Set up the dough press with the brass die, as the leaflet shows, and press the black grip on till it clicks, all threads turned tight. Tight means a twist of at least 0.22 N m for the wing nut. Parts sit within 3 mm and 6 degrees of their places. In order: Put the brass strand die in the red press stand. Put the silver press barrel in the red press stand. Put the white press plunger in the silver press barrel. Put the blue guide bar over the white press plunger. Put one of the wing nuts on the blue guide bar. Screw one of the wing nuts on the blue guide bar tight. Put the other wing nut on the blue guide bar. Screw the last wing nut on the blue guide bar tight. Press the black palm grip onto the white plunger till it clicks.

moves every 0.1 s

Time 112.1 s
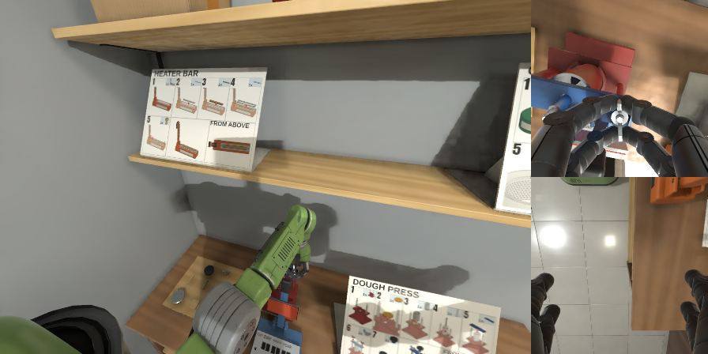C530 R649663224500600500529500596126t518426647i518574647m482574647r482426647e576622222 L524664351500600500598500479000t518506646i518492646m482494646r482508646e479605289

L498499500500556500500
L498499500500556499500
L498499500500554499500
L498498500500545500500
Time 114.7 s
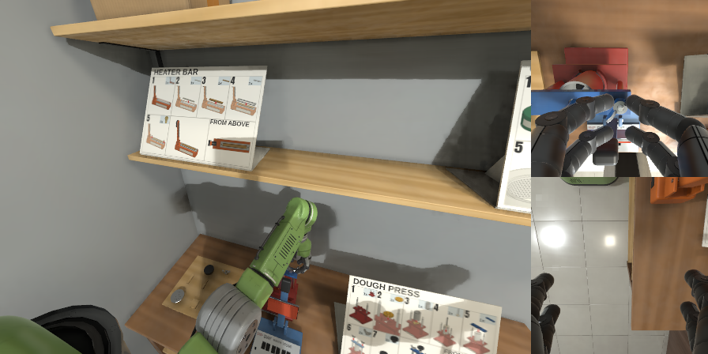C530 R649662224500600500529500596126t518426647i518574647m482574647r482426647e576621222 L524656351500600500594500467011t518513646i518486646m482486646r482514647e479609289

L498500499500445500500i500499500
L499499499500445500500
L499499499500445500500
L499500499500445500500
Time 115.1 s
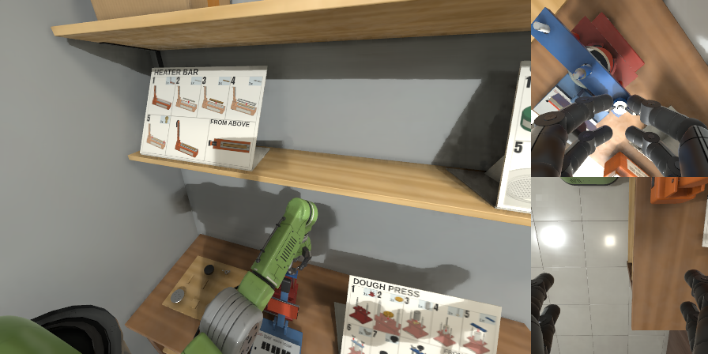C530 R649661224500600500529500596126t518426647i518574647m482574647r482426647e576621222 L524656351500600500588500547013t518515646i518485646m482485646r482514647e480614290

L499500500500445500500
L499499500500445500500e502503502
L498499499500445500500e500497500
L498499499500445500500
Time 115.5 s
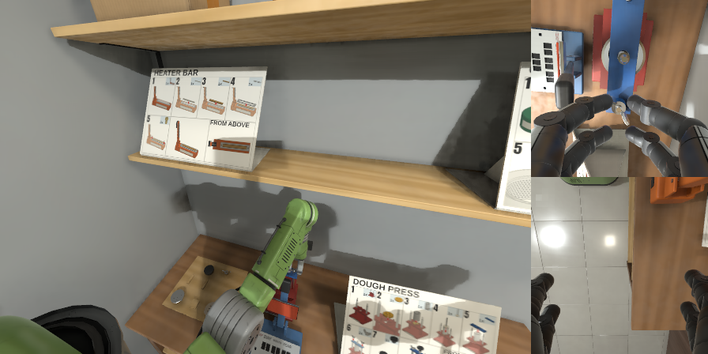C530 R649662224500600500529500596126t518426647i518574647m482574647r482426647e575621222 L524657351500600501514499599013t518515646i518485646m482485646r482514647e481616290

L499500499500445500500e501501502
L499500499500445500500e500499502
L499500499500445499500e500500502
L499500499500445499500e500501502
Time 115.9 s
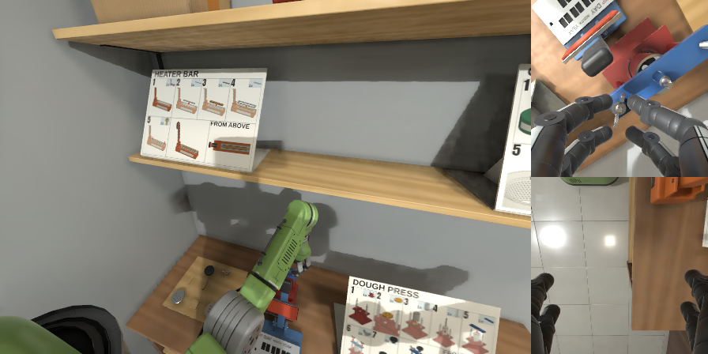C530 R649663224500600500529500596126t518426647i518574647m482574647r482426647e575622222 L524658351500600500437500577013t518515646i518485646m482485646r482514647e481617291

L498499500500445500500e500499502
L498499500500445500500e500498502
L499499499500445500500e500499501
L499499499500445500500e500500502
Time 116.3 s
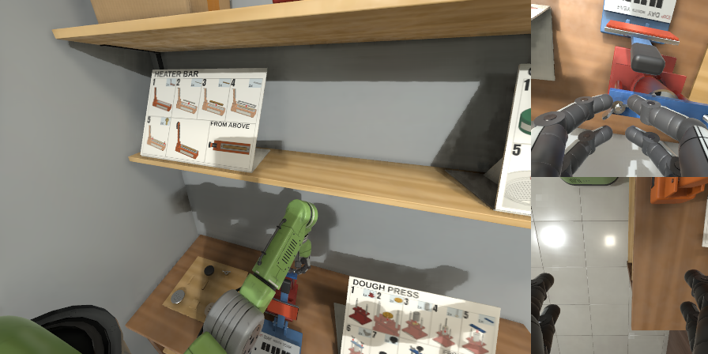C530 R649663224500600500529500596126t518426647i518574647m482574647r482426647e575622222 L524658351500600500400500506013t518515646i518485646m482485646r482514647e481617291

L499499499500444500500e500501502
L499499499500444500500e500500501
L498499499500445500500e499499501
L498499499500445499500e499499501
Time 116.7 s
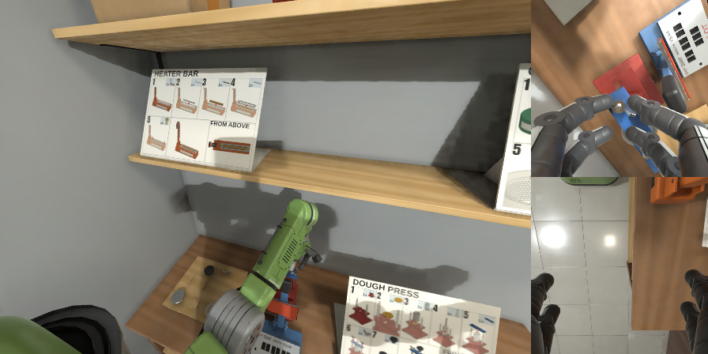C530 R649663224500600500529500596126t518426647i518574647m482574647r482426647e575622222 L524657351499600500429499430013t518515646i518485646m482485646r482514647e481617291

L499500499500445499500e500501500
L499500500501445500500
L498502500500448500500
L499504499500454500500
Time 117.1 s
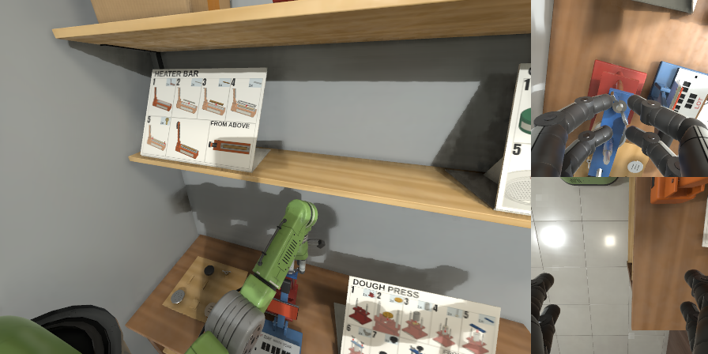C530 R649663224500600500529500596126t518426647i518574647m482574647r482426647e576622222 L524658351500600500492500400013t518515646i518485646m482485646r482514647e481619292

L499511499500467500500
L498516499500481500500
L498511499500491500500
hold
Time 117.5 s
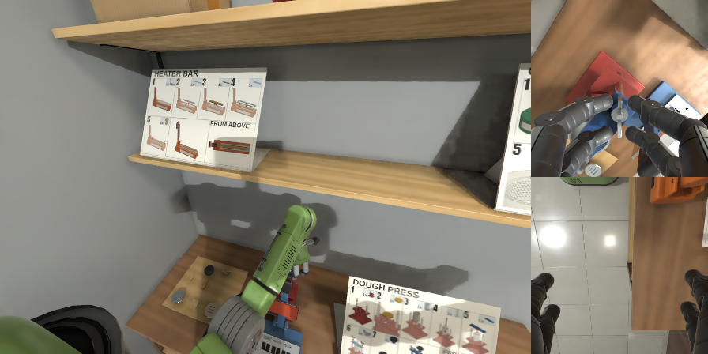C530 R649663224500600500529500596126t518426647i518574647m482574647r482426647e575622222 L524663351500600499535499406013t518515646i518485646m482485646r482514647e481625292

L499500499
hold
Lt500498500i500502500m500502500r500497500
Lt500496500i500505500m500505500r500495500
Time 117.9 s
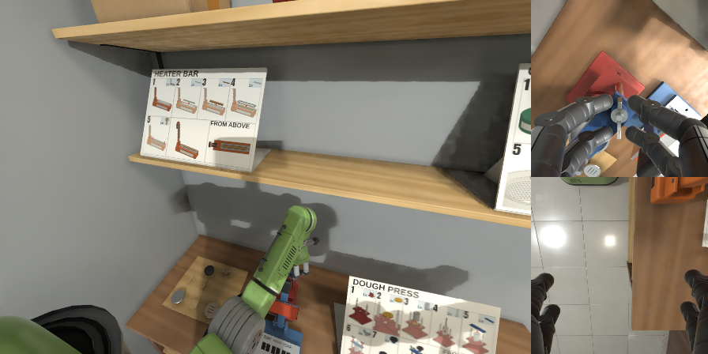C530 R649663224500600500529500596126t518426647i518574647m482574647r482426647e575622222 L524663351500600499536499407013t518515646i518485646m482485646r482514647e481625292

L499499500500501500500r500495500
L498499500500502500500t500496500i500505500m500505500r500495500
Lt500496500i500505500m500505500r500495500
L498500499500502500500t500496500i500505500m500505500r500499499
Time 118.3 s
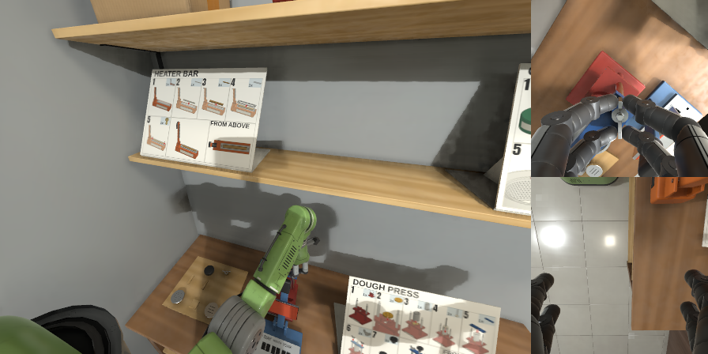C530 R649663224500600500529500596126t518426647i518574647m482574647r482426647e575622222 L524663351500600499534499406002t518510646i518491647m482491647r482510647e481625292

Lt500498500i500501500m500505500r500500499
L499500499500501500500t500495498i500509496m500509496r500489495
L499500499500503499500t500489494i500518490m500517490r500479490
L499500499500514499500t500484491i500525486m500523486r500473486
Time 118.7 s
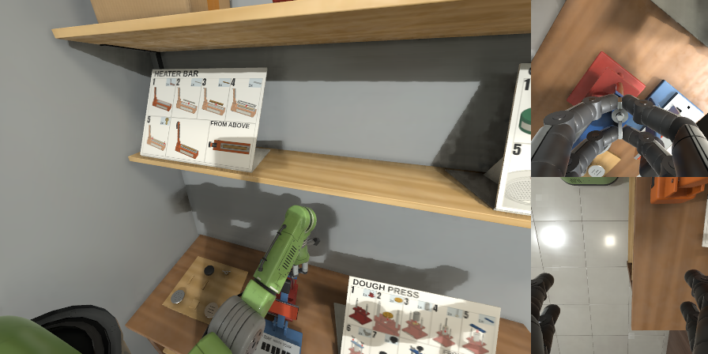C530 R649663224500600500529500596126t518426647i518574647m482574647r482426647e575622222 L524663351500600499531499405000t518508646i518492647m482494646r482509646e481625292

L499499499500526500500
L499499499501537500500r500475487
L499499499501545500500t500486493
L499499499500549500500
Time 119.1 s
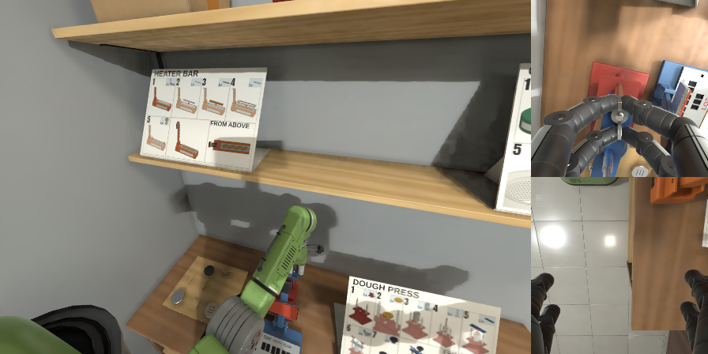C530 R649663224500600500529500596126t518426647i518574647m482574647r482426647e575622222 L524663351500600500480500402000t518507645i518493646m482494646r482508646e481623291

L499499499499550500500r500476487
L498499499500550500500
L498499499500549500500
L498499498500549500500
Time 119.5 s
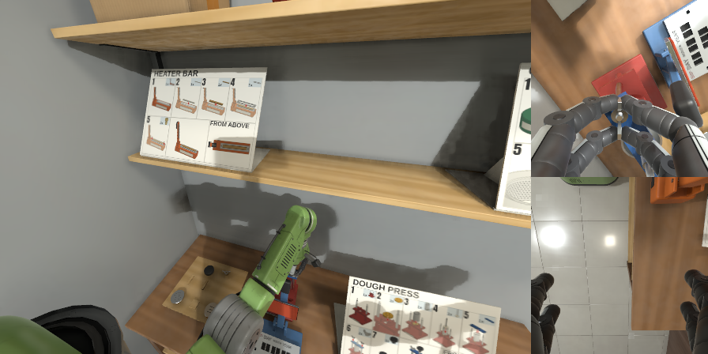C530 R649663223500600500529500596126t518426647i518574647m482574647r482426647e575622222 L524663351499600500419500442000t518507645i518493646m482493646r482508646e480620290

L498499498500549500500
L498499498500550500500
L498499498500550500500
L498499498499549500500
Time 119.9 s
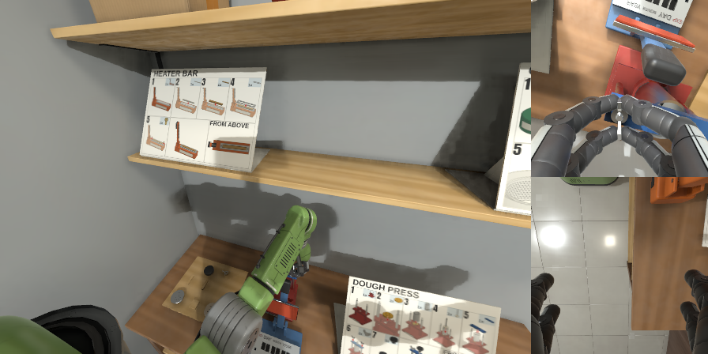C530 R649663223500600500529500596126t518426647i518574647m482574647r482426647e575622222 L524664351500600500400500504000t518507645i518493646m482493646r482507646e480617289

L497499498499548500500
L497499498500543500500
L497499498500537500500
L497499498500529500500
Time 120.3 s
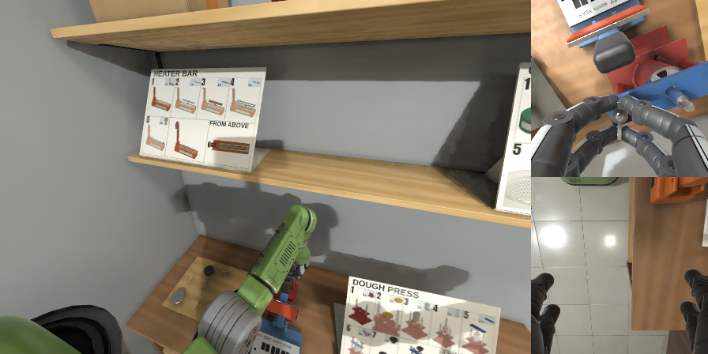C530 R649663223500600500529500596126t518426647i518574647m482574647r482426647e575622222 L524664351500600500429500570000t518507646i518493646m482493646r482508646e479614289

L497499499500521500500
L497499499500511500500
hold
hold
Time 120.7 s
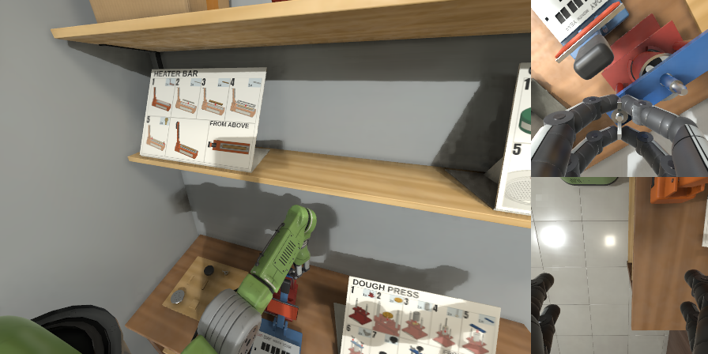C530 R649663223500600500529500596126t518426647i518574647m482574647r482426647e575622222 L524664351500600500444500583000t518507646i518493646m482494646r482508646e479613289

L496499499500512500500
L496499499500525500500e500500500
L496499499500532500500e501501501
L496499499500535500500e501500501
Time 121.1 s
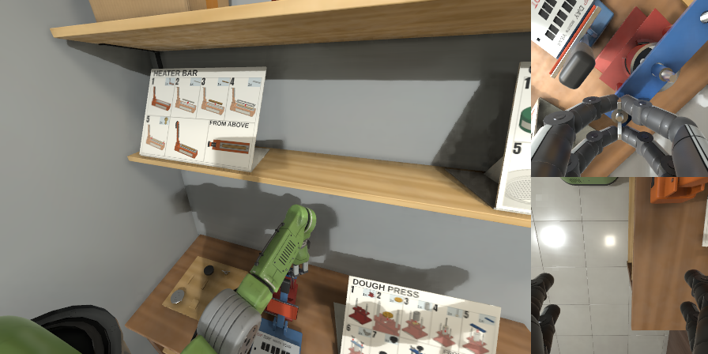C530 R649662223500600500529500596126t518426647i518574647m482574647r482426647e575621222 L524663351500600500472500596000t518507645i518492646m482494646r482508646e479612289

L496499499501536500500e501500500
L496499499501534500500e501499500
L496499499500528501500e501499501
L496499500500521501500e501501502
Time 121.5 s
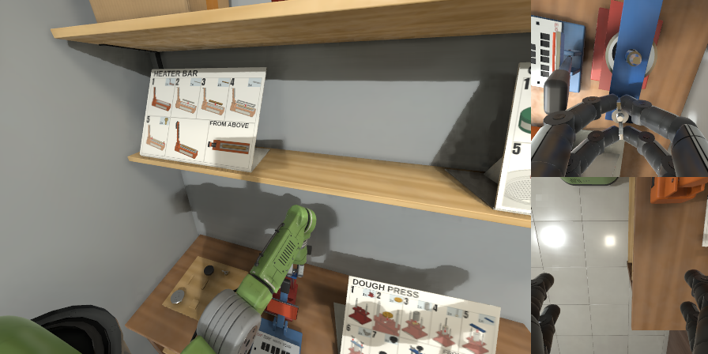C530 R649662224500600500529500596126t518426647i518574647m482574647r482426647e575622222 L524663351500600500520500598000t518506645i518492646m482495646r482510647e479612289

L497499500500512500500e501502501
hold
hold
Lt500488494i500525486m500519489r500474487
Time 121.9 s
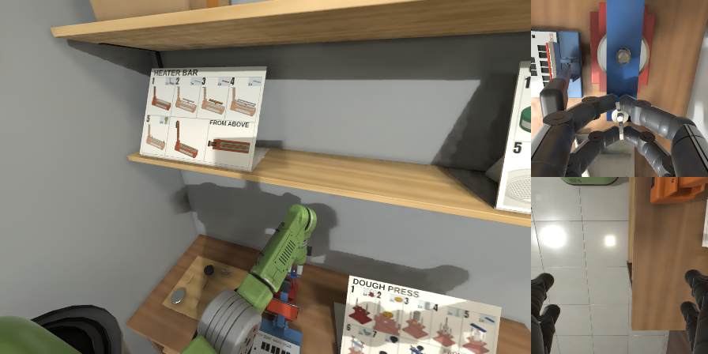C530 R649662224500600500529500596126t518426647i518574647m482574647r482426647e575621222 L524663351500600500530500596000t518506645i518491647m482496645r482510647e479612289

L496499500501503500500
L496499500501518500500
L496499500500532500500
L497499500500533500500
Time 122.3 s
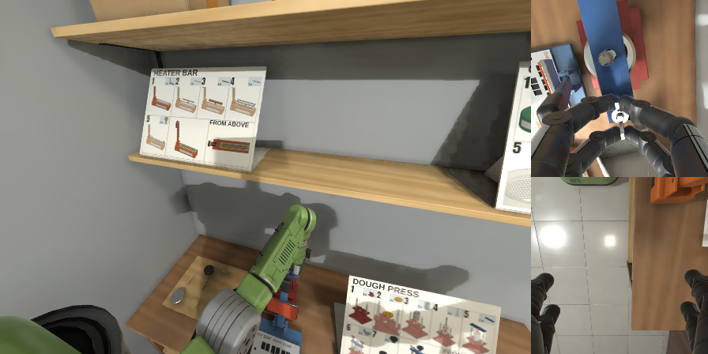C530 R649662224500600500529500596126t518426647i518574647m482574647r482426647e575621222 L524663351500600500556500583000t518505645i518490647m482497645r482511647e479611289

L497499500500527500500
L497499500500517500500
Lt500490494i500528484m500515490r500471485
hold
